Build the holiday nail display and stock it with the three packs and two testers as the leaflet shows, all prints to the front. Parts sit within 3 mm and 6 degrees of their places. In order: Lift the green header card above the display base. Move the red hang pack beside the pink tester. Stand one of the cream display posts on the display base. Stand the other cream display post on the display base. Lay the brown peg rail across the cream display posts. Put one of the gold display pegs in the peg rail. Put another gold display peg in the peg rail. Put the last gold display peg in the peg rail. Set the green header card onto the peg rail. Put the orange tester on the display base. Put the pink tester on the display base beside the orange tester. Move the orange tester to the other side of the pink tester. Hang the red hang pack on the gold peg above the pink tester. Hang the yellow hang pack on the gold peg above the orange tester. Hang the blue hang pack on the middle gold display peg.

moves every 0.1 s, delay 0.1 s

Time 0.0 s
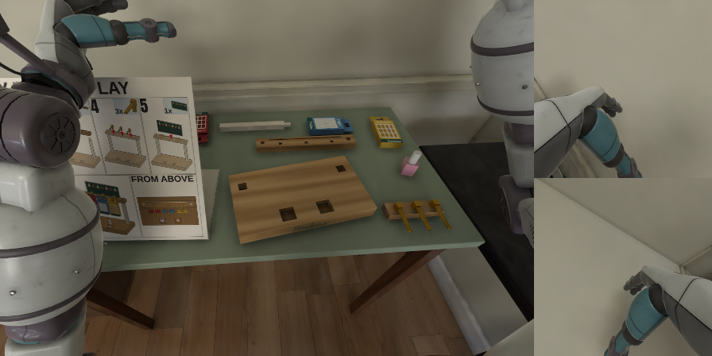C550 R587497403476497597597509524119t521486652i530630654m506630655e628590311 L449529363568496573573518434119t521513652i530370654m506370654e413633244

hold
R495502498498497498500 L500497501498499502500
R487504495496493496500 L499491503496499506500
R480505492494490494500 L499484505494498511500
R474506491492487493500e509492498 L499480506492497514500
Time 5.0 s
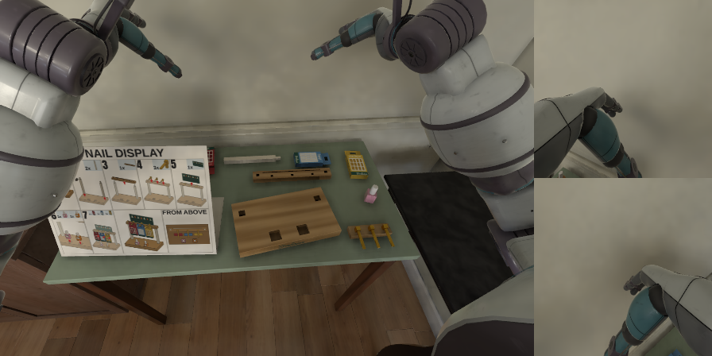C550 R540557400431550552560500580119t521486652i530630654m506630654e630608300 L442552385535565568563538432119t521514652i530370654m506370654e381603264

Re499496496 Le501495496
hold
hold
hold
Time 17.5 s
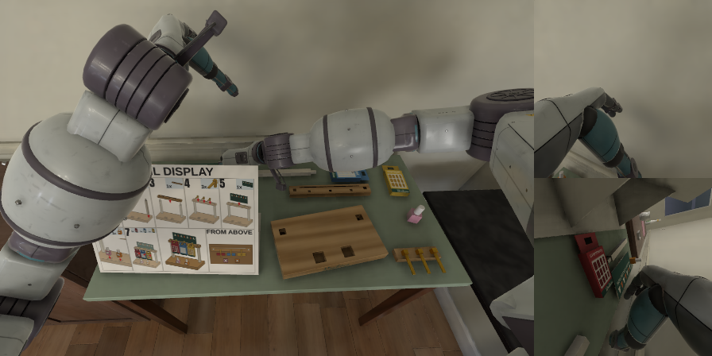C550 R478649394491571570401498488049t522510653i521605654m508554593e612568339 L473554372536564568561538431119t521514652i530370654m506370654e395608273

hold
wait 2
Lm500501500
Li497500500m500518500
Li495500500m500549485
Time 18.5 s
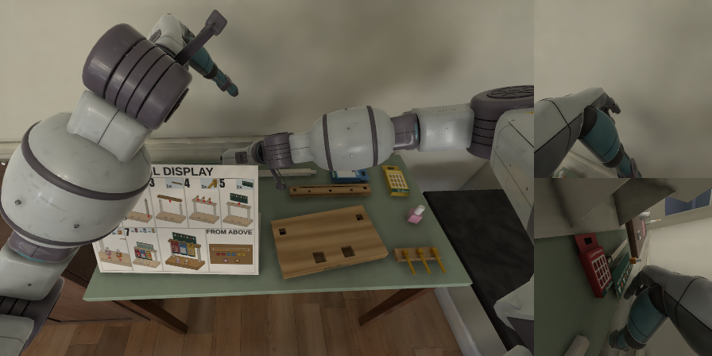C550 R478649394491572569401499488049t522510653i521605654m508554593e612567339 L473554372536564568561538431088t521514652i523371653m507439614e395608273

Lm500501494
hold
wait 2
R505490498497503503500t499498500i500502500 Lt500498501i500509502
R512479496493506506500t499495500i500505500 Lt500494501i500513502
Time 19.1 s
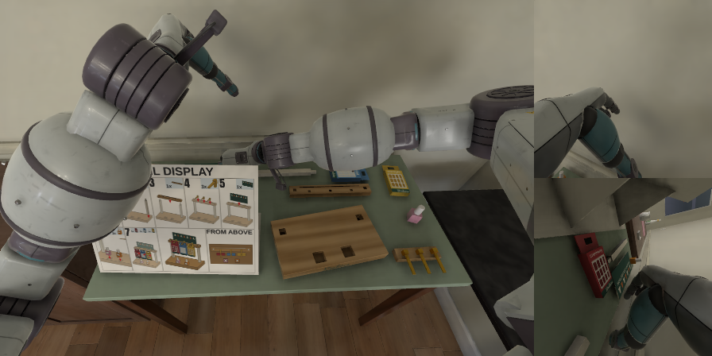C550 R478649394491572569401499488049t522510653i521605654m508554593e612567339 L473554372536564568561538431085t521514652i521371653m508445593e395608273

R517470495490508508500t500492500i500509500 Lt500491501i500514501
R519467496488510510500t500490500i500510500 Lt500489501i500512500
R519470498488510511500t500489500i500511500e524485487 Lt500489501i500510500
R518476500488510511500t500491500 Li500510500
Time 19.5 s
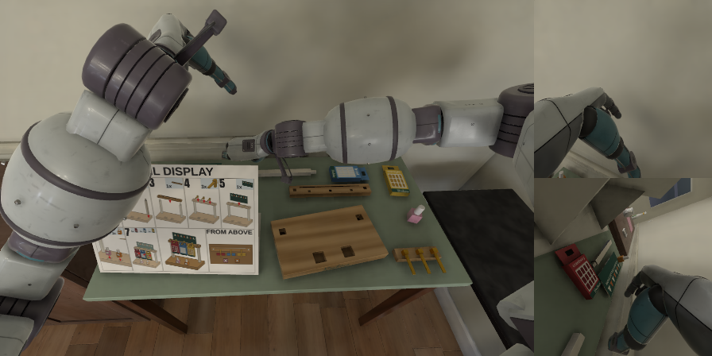C550 R484638391490579560401486501061t521503653i521614654m508554593e621563335 L473554372537564568561538431068t522505654i521387654m508445593e395608273

R517482503487510510500t500495500 Lt500496498i500511500
R517488506487511510500 Lt500494499i500511500
R515491509488511510500 Lt499491499i500511500
R514497510488510510500 Lt500490500i501511500
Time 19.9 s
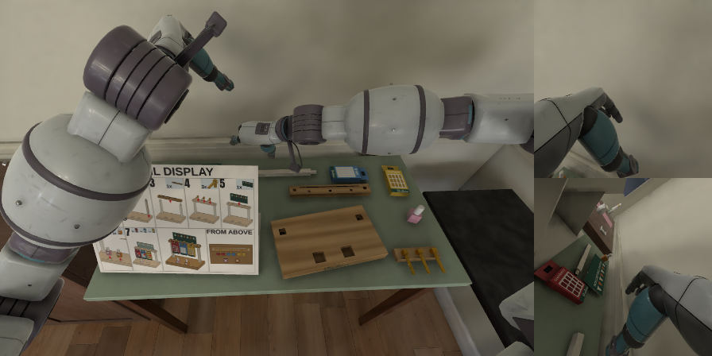C550 R491630392485587547406473520073t521494653i521621654m508554593e629559330 L473555372537564567561538431052t522496653i521401654m508445593e395608273

R513499512488510511500 Lt500489500i501511500
R513501511488510511500 Lt500489500i501511500
R511501509488511510500 Lt500489500i501506500
R509501506488511510500 Lt500489500i500504500
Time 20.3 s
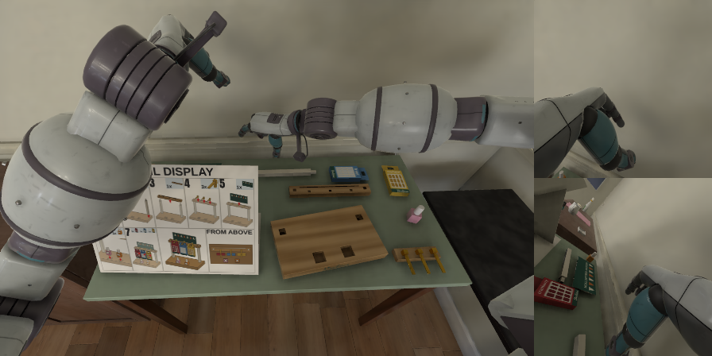C550 R496629396477591533415464539073t521494653i521621654m508554593e633560326 L473554372537564567561538431033t521483653i522414655m508445593e395608273

R507500503488510510500 Lt500490500i500503500
R505499501488510511500 Lt500490500
R503499498488511511500 Lt500499500i500502500
R502498495488511510500 Lt501489498i502514497m500500497
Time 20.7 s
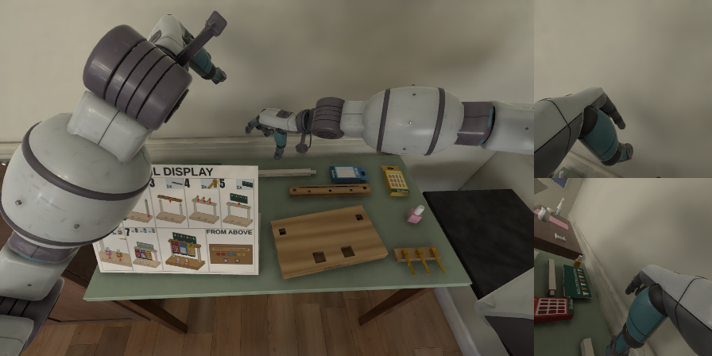C550 R499629397467592521429461559073t521494653i521621654m508554593e636562323 L473554372537564568561538431018t521470653i523419655m508445593e395608273

R500497492488510510500 Lt500499500i500501500m500500499
R497497490488510510500 Lt500497501i500497501
R493499490488511510500e502511495 Lt500498500i500499500
R490501490488511511500 Lt501486496i502513496m500500497
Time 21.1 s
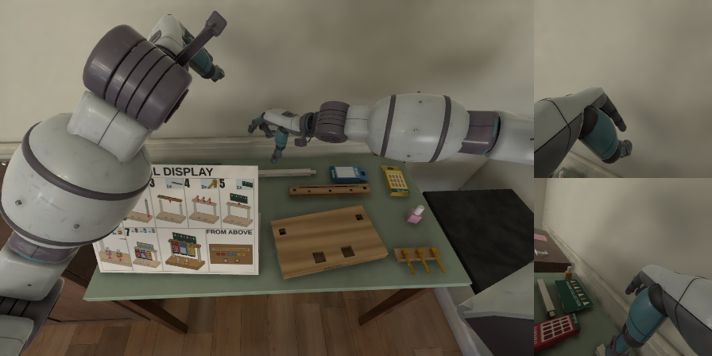C550 R499628393456589510445464576073t521494653i521621654m508554593e638566319 L473554372537564567561538431012t522466653i524423654m509445592e395608273

R484503491488511511500 Lt500499500i500498500m500500501
R480505493488510510500
R474508495488510510500 Lm500500502
R467511496488511510500
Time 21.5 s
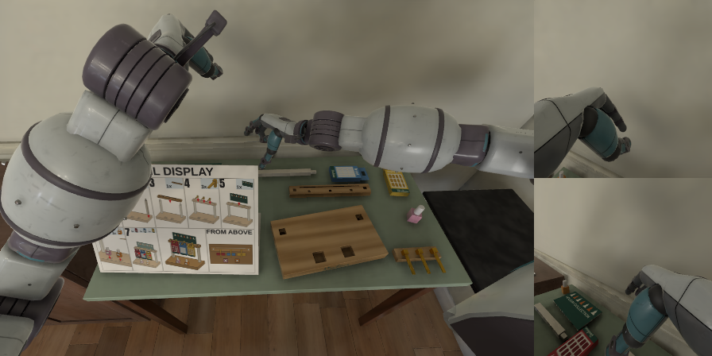C550 R492629389443582502464473589073t521494653i521621654m508554593e636574319 L473554372536564568561538431007t522462652i524423654m509445592e395608273

R460515498489511510500e470541506
R454517500489511510500e463544506
R451519500489511510500e458546505
R451520501489510510500
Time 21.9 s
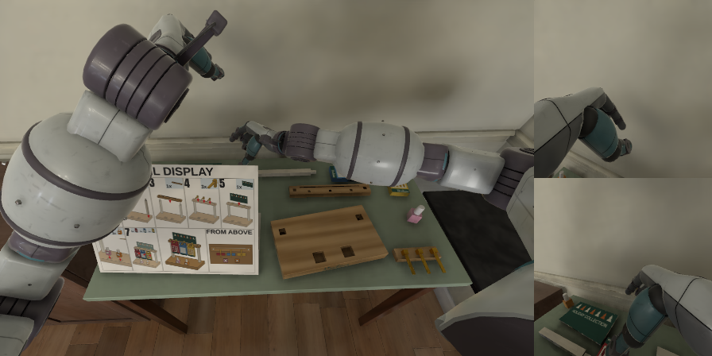C550 R475634388431573498482486597073t521494653i521621654m508554593e624590321 L473554372536564568561538431011t522464653i524420654m509445593e395608273

R456523499491509509500
R463523498493508507500
R476525496496505504500
R488523496e486518493
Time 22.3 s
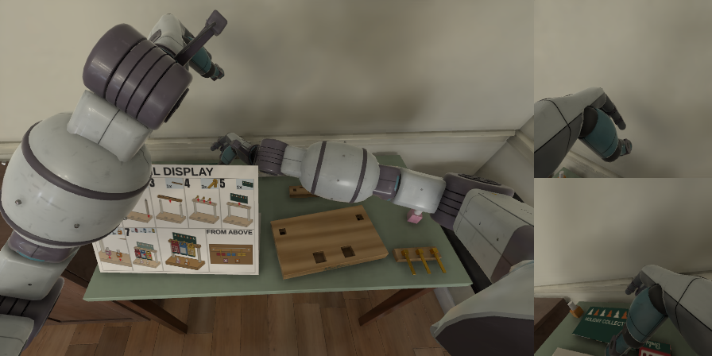C550 R456643388422563497496499600073t521494653i521621654m508554593e607608320 L473554372536564567561538431011t522464653i524420654m509445593e395608273

R496515497e495508496
hold
hold
hold
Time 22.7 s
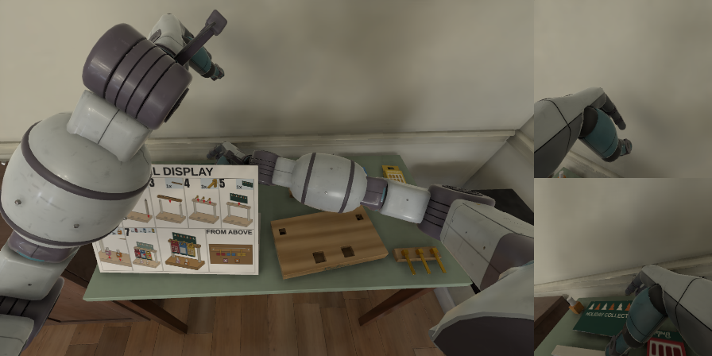C550 R453649386421562498497500600073t521494653i521621654m508554593e603613319 L473554372536564568561538431011t522464653i524420654m509445593e395608273

hold
R496507505499501500500
R491514509
R490517508
R491515506500500499500
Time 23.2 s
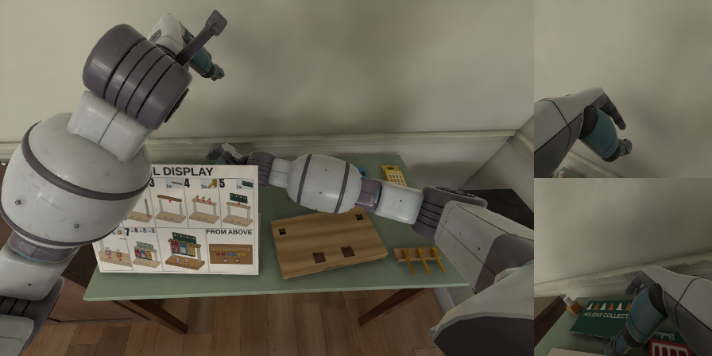C550 R450653389421562498498501600073t521494653i521621654m508554593e600614319 L473554372536564568561538431011t522464653i524420654m509445593e395608273

R494513503
R496511500
Rt496503500
R498508499t493503500
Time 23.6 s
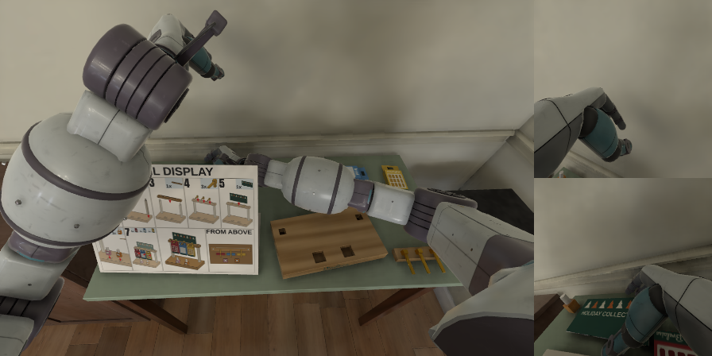C549 R448657390421562497497502600075t528492653i521621654m508554593e596616320 L473554372536564568561538431011t522464653i524420654m509445593e395608273

Rt491503500
Rt490504500
R499505500t491506500i500498500
R498501499503501499500t493506501i500496501m500500499
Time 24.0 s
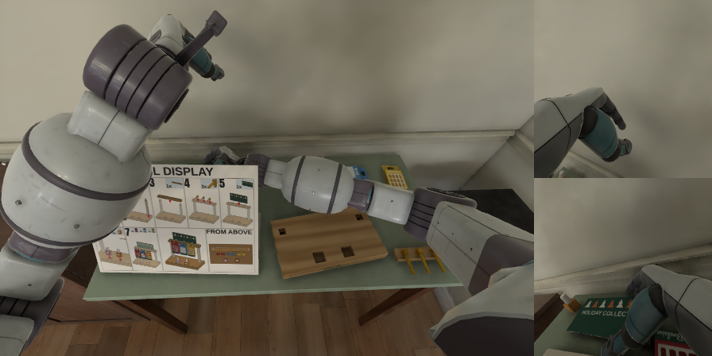C549 R448657390421562496497503600075t527492653i521621654m508554593e596616320 L473554372536564568561538431011t522464653i524420654m509445593e395608273

R497497499t494511502i500492502m500500497
R498498499503501499500t494504501i500499500m500500499
Rt495502500i500502499m500500501
Rt496498499
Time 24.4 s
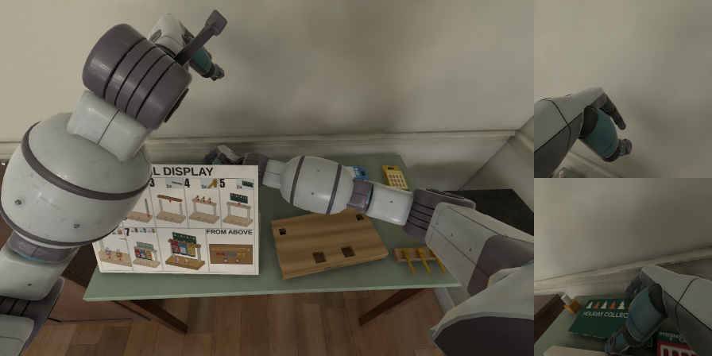C550 R448656390422563498498501600065t522499654i521616655m508554592e596616319 L473554372536564568561538431011t522464653i524420654m509445593e395608273

Rt499498499
R500499500t501499500
hold
hold
